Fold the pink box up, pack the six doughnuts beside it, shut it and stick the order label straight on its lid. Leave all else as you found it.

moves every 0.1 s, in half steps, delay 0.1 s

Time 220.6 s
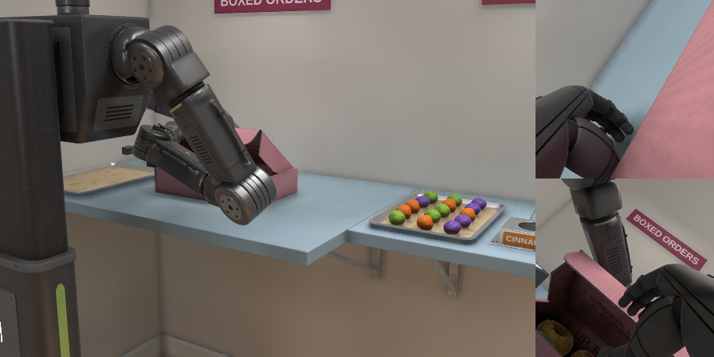C513 R443563633523560577516420558044t512511605i518568605m503568605r489568602l476570592e484576538 L489599698505600503415506448030t512482605i517439606m503439605r489439603l477438592e404531653

R525458539503502497500e483508520
R531468547488490505500e518488534
R531476547476480509500
R529484544471476511500
R521488532474478509500
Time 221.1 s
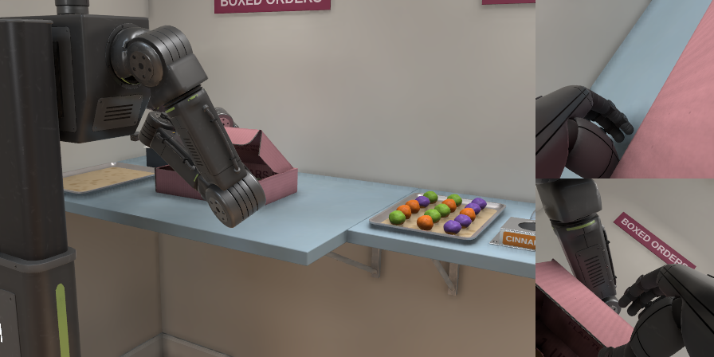C513 R449556642519563575515423562044t512511605i518568605m503568605r489568602l476570592e487574545 L489599698505600503415506448030t512482605i517439606m503439605r489439603l477438592e405530652

R511492517
hold
R499498498
hold
hold
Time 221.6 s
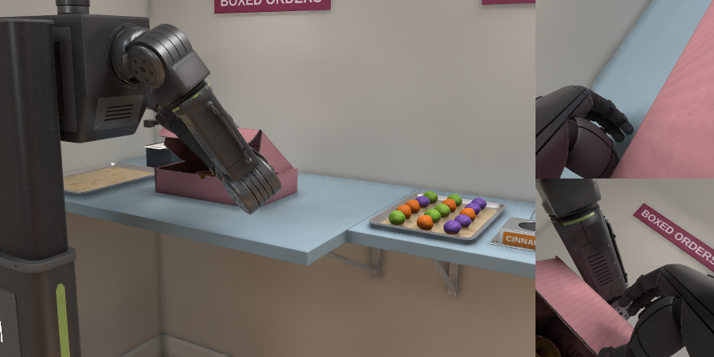C513 R451555645512571570512429570044t512511605i518568605m503568605r489568602l476570592e491571547 L489599698505600503415506448030t512482605i517439606m503439605r489439603l477438592e404530653

R511496517
R520494533500498500500
R521498535
R514510523
R506530511
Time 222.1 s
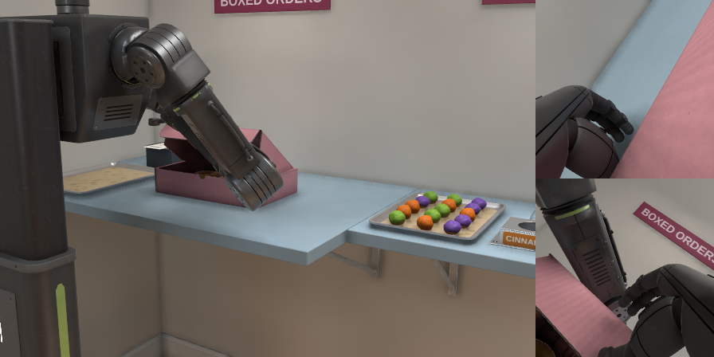C513 R453555649511571570512429570044t512511605i518568605m503568605r489568602l476570592e492570550 L489599698505600503415506448030t512482605i517439606m503439605r489439603l477438592e404530652

R503548503
R501558502e494510477
R500560503e494510477
R501558504
R501556504
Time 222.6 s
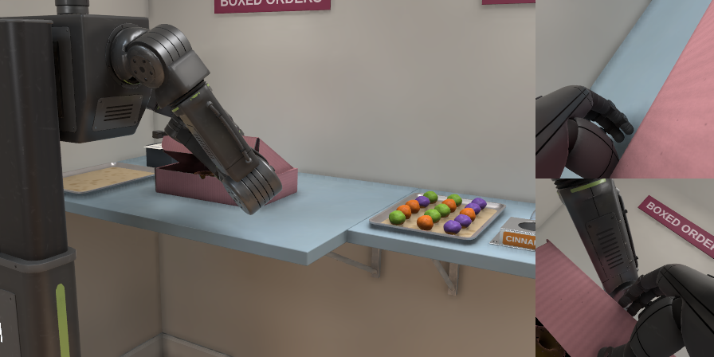C513 R454565651511571570512429570044t513511605i518568605m503568605r489568602l476570592e490572545 L489599698505600503415506448030t512482605i517439606m503439605r489439603l477438592e404531652

R500556500
R497554497
R496548495t499501499
R496540495 Lt501501500
R497526497
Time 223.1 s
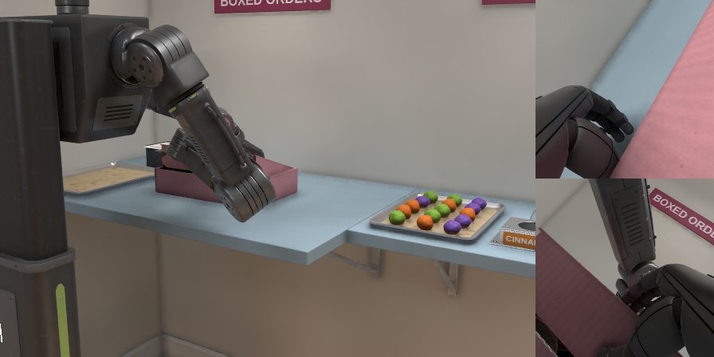C513 R454576651511571570512429570045t513510605i518568605m503568605r489568602l476570592e488574541 L489599698505600503415506448030t512482605i517439606m503439605r489439603l477438592e405531652

Rt499502500i500499501
hold
Rt498503500
Rt498504500i500498500
hold
Ri500497500
R496496498488500502500t498505500 Lt500501499
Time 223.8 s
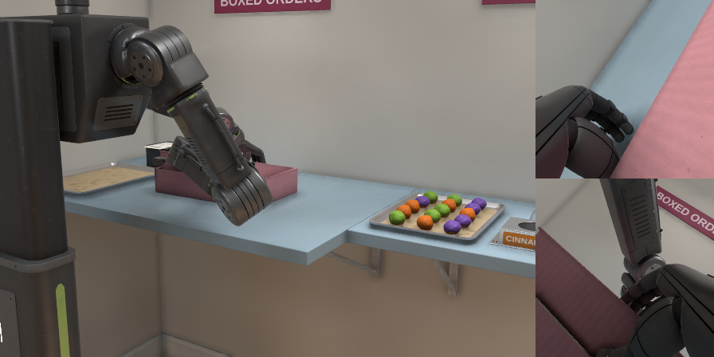C513 R454579650511571570512429570046t513509604i518569606m503568605r489568602l476570592e486575539 L489599698505600503415505448030t513482605i517439606m503439605r489439603l477438592e405531652

R491494495474502503500e519484536 L499498498
R485502489463502505500i500497499m500499499 L502492506
R483518483460500505500t498505500 L503486513t500503500
R485532482467498504500i500496499 L498454517t500501501
R490538485477498504500t501499500 L492420515t500500501e480448532
